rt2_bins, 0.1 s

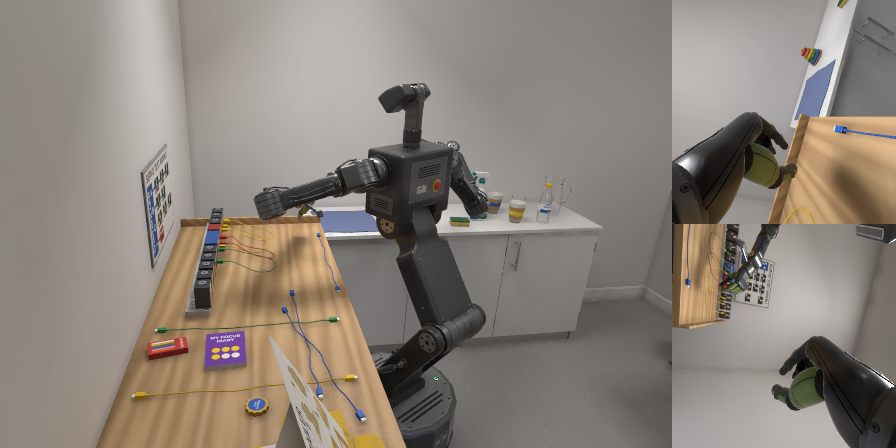R 369 -366 328, 92 27 -28, -15 91 40, 7, tips 15 31 124, 15 63 126, 7 43 74, -10 40 66, -21 39 60. L 449 148 114, 58 -13 -81, -28 90 -34, 13, tips 15 -27 125, 15 -66 126, 7 -44 74, -10 -40 66, -21 -39 60. Base. Camera -1056 1314 781, 70 -63 -35, -66 -75 3

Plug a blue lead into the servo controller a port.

0 128 128 128 128 128 128 237 128 128 128 128 128 128 128 128 128 128 128 128 128 128 128 126 124 124 129 121 116 219 128 128 128 128 128 128 128 128 128 128 128 128 128 128 128 128 128 128
